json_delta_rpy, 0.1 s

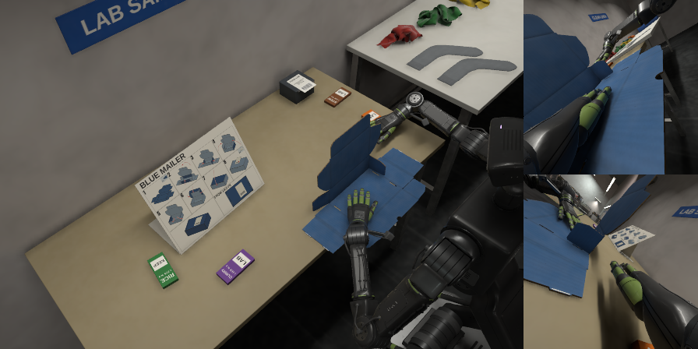R 579 -255 840, 11 37 -92, 26 89 38, 30, tips 55 104 74, 27 143 96, 5 153 102, -18 142 102, -39 123 85. L 396 60 800, 19 -33 -92, -56 74 -38, 31, tips 56 -104 75, 27 -144 96, 4 -154 100, -18 -146 95, -40 -123 85. Base. Camera -117 914 2186, 51 -40 -76, -68 -73 -7

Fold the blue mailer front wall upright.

{"right": {"position": {"x": -8.7, "y": -4.8, "z": 0.3}, "rotation": {"roll": -0.1, "pitch": 0.2, "yaw": -0.2}}, "left": {"position": {"x": 0.5, "y": -0.2, "z": 3.2}, "rotation": {"roll": -0.4, "pitch": -0.3, "yaw": 0.1}, "grip": 0.15, "ring": {"ring_x": 0.1, "ring_y": 1.5, "ring_z": 1.0}, "little": {"little_x": 1.0, "little_y": 0.2, "little_z": 0.9}}}
